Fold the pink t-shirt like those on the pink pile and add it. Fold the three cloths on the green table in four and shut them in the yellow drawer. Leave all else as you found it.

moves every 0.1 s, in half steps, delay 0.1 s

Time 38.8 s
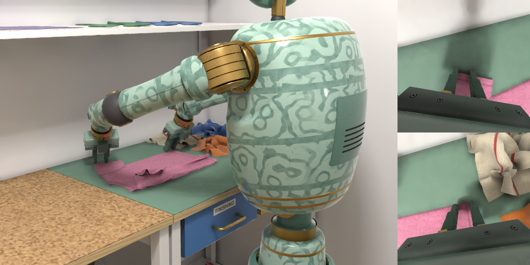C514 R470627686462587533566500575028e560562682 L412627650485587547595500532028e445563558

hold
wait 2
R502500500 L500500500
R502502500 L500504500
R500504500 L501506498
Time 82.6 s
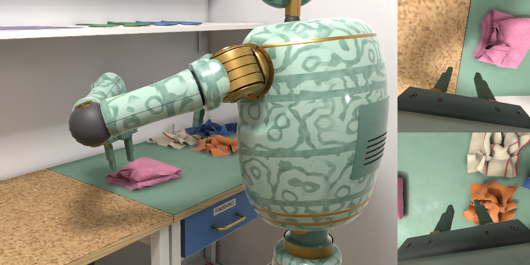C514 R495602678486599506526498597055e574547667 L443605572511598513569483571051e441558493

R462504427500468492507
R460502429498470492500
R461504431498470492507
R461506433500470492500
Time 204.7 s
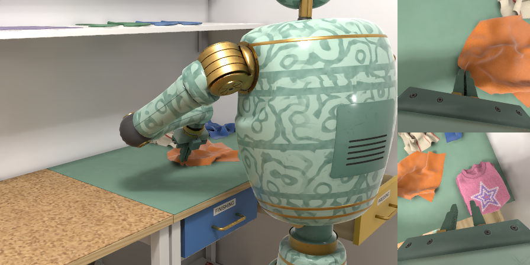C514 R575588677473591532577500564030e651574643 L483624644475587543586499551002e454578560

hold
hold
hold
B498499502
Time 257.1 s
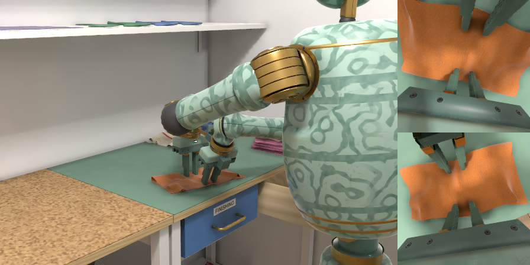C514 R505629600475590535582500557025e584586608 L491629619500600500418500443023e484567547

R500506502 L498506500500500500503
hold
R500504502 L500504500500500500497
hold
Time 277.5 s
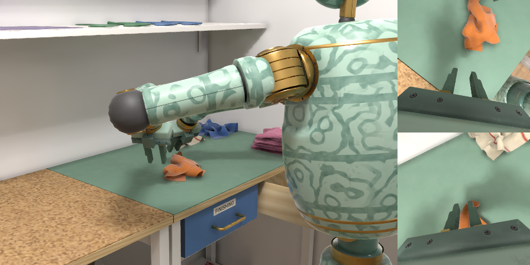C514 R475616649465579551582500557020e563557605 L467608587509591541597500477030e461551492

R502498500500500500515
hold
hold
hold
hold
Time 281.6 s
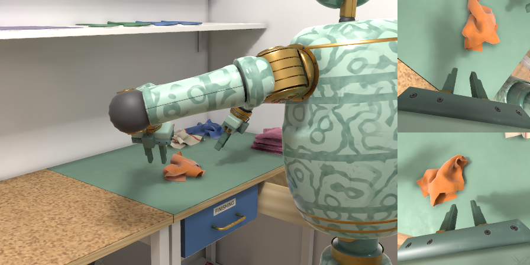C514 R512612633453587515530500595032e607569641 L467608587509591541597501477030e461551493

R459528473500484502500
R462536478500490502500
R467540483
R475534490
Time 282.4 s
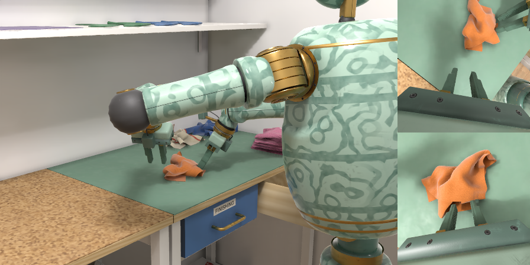C514 R500624627451586511522500598032e598574633 L467608587509591541597501477030e461551493

hold
hold
R499504496
R498510492502500500500
R499516494
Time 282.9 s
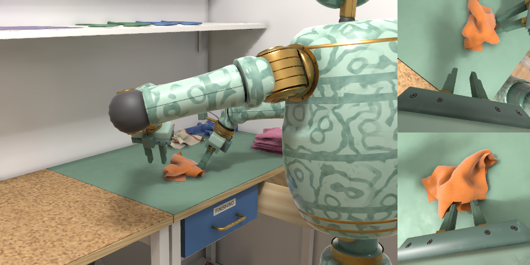C514 R499625626451586511522500598032e597574633 L467608587509591541597501477030e461551492

R500516498
R500508500500500500497
R502502500
hold
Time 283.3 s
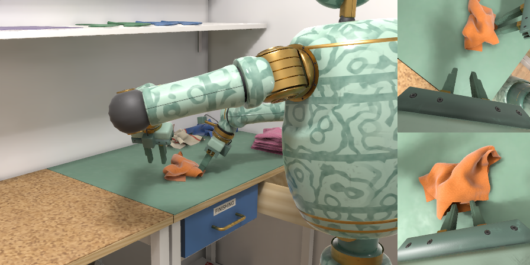C514 R499628626451586511522499598029e597575632 L467608587509591541597501477030e461551492

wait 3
R500500500
R500502500
R500504498
R501506498
hold
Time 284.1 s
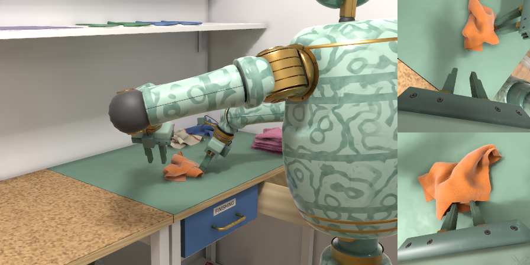C514 R499628626451586511522499598029e597575632 L467608587509591541597501477030e461551492

hold
hold
R500504500
hold
R502504500500500498496
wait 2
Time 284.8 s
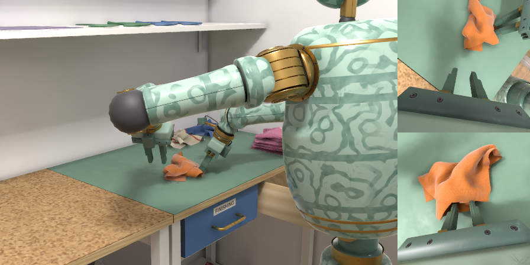C514 R499628626451586511522500598025e597575632 L467608587509591541597501477030e461551492

hold
hold
R500506500
hold
hold
hold
R502504500
hold
hold
hold
R500506500
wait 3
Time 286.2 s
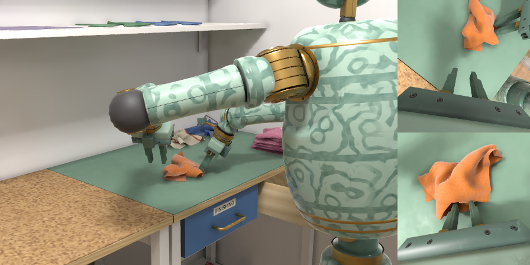C514 R499628626451587511522500598025e597575631 L467608587509591541597501477030e461551492

R502504500
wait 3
R500506500
R500506500500500500495
hold
hold
R502504501500500498497
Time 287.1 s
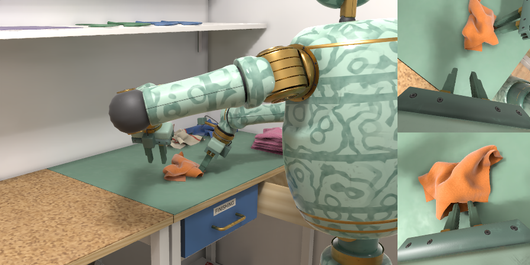C514 R499628626451586511522500598020e597576632 L467608587509591541597501477030e461551492

hold
hold
R502506501502500500497
hold
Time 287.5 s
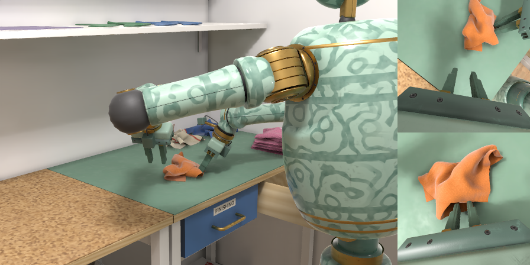C514 R499628626451587511522500598014e597575632 L467608587509591541597501477030e461551492

hold
hold
R502504500500500498495
hold
R500506500
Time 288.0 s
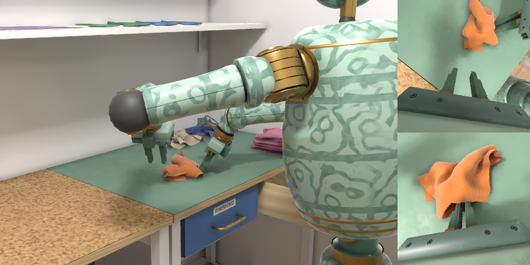C514 R499628626451587511522500598009e597575632 L467608587509591541597501477030e461551492

hold
R502504500500500500495
hold
hold
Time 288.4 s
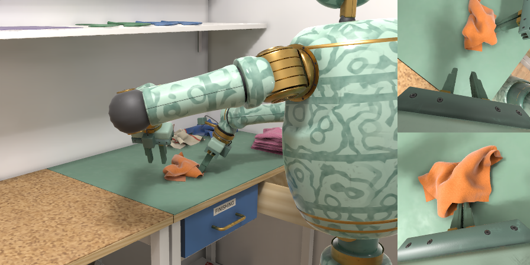C514 R499628626451586511522500598002e597576632 L467608587509591541597501477030e461551492

R502506501
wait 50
R507498504
R514492509501502498500
R522480513501506498500
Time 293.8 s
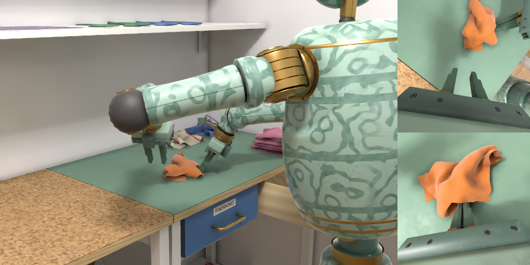C514 R500628626451586511522500598002e598576632 L467608587509591541597501477030e461551492

R528474514500508500500
R535476516500508500500
R538484522500510498500
R539488524500510498500
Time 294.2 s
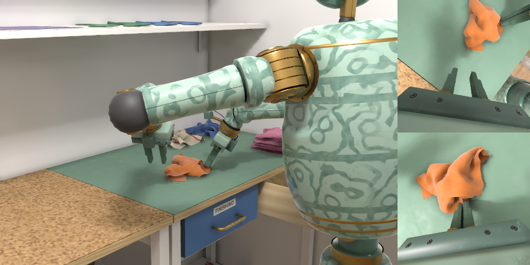C514 R507623630452587514528499596002e605574636 L467608587509591541597501477030e461551492

R539492524500510500500
R538494522500510500500
R538496522500510500500
R539496524500510500500
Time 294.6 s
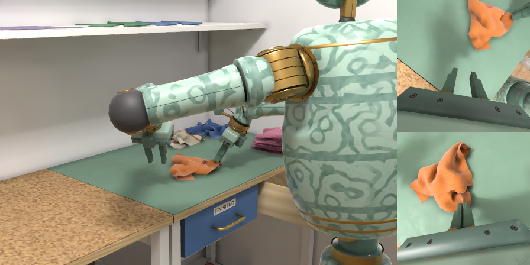C514 R515622635454587518535500594002e612574639 L467608587509591541597500477030e461551492

R539494526500510500500
R539494524500510500500
R539496524500510500500
R539498524500510500500
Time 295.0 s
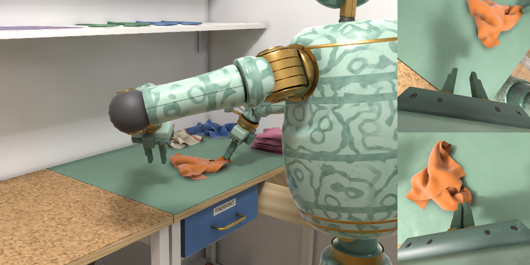C514 R523621640455587521542500591002e620573642 L467608587509591541597500477030e461551492

R539498526502510500500
R539498526502510500500
R537498524500510500500
R529498520500508500500
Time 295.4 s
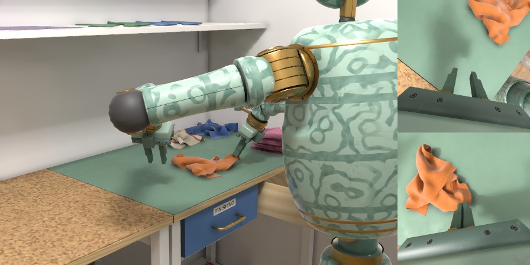C514 R532620646457587525549499587002e628572643 L467608587509591541597500477030e461551492

R522500513500506500500e518490506
R512500507
hold
hold
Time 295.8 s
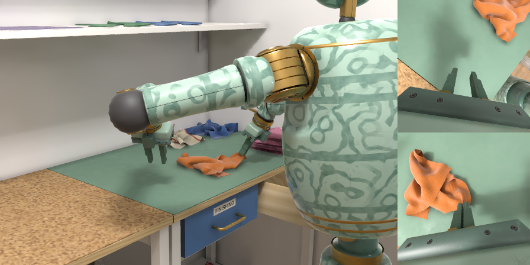C514 R536620649458587526552499586002e630571644 L467608587509591541597501477030e461551492

R500500500498500500500 L513500501502496500500
R500500500495500503500 L528500504502490500500
R502498500492500508500 L545500506504486501500
R502498500488500511500 L556500509506482501500
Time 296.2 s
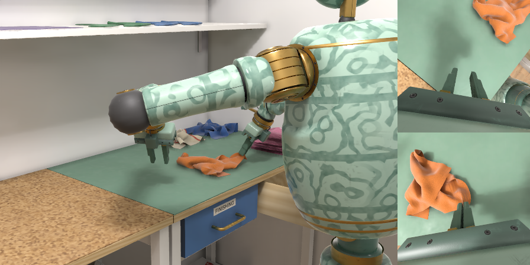C514 R536620649456587524552503586002e632571644 L471608588507590543598501482030e461552492

R501500498488500511500 L561502512506478499500
R502500500488500511500 L559504515506478499500
R500500500486500511500 L559506517506478501500
R500500500486500511500 L558506517506476501500
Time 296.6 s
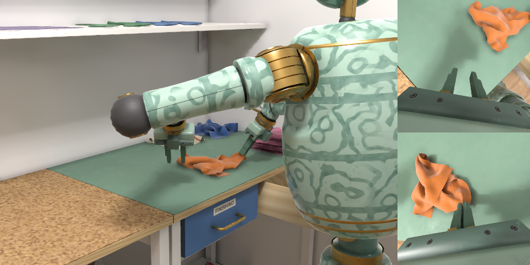C514 R536620649449584516551515585002e636572644 L483609591500588547600501498030e462556497

R500500500486500511500 L556508520506476501500
R500498500486500511500 L555510522506476501500
R502498500486500511500 L554510526506476501500e513528556
R502500500487500513500 L552512529506474501497
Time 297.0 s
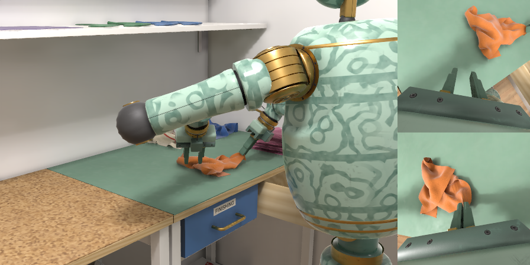C514 R536620649442581508549528582002e640572643 L496611596491586551599501516030e465562507

R500500500487500513500 L551512531506474501497
R500500500486500511500 L547514532506474499500
R501500498490500509500 L543518535506476501500
L542522537507480502500
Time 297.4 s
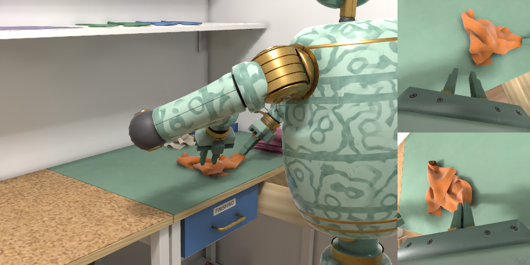C514 R536621649435576500546540579002e643573642 L506614603481583552594500535027e471570520

L540526538507482502500
L536528539505484503500
L536532537505484503500
R500498500 L533534535504486501500e543526541
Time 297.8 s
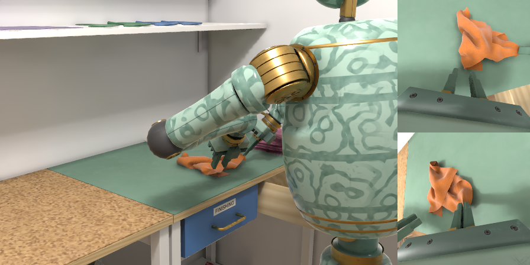C514 R536621649434575499546541579002e644573642 L514620611472581552588501547027e481578532

L525528527504488501500e535518533
L517518521502492501500
L509510510
hold
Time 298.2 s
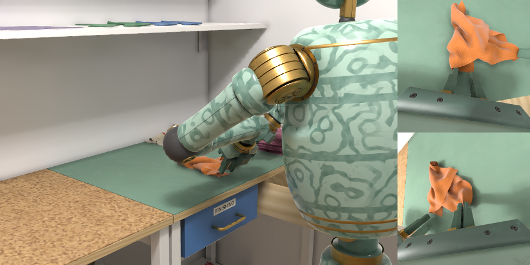C514 R536620649434575499546541579002e644573642 L519625617467579551584500554027e487581537

L500500498502500500500
L500498498
hold
hold
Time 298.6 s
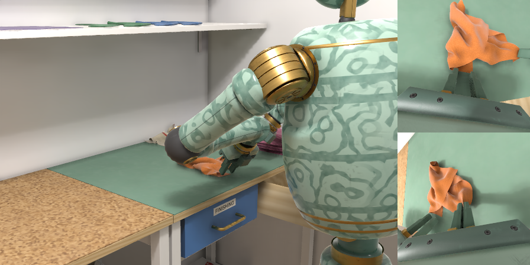C514 R536620649434575499546541579002e644573642 L519626617467579552584500554027e487581537

hold
L497504505
L494508510
L493506512
L491504513
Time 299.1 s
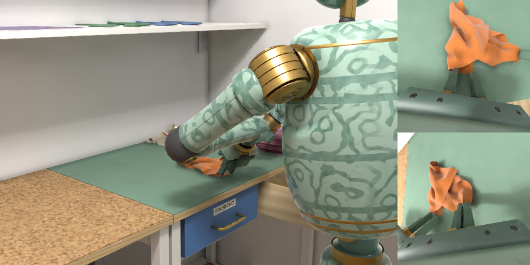C514 R536620649434575499546541579002e644573642 L518627619467579552584500554027e487581537

L491500514
L493500512
L496500507
L499498502
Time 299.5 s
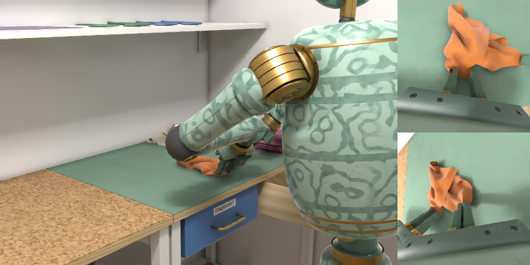C514 R536620649434575499546541579002e644573642 L516627621467579552584500554027e487580538

hold
hold
hold
L500502500
L500504500
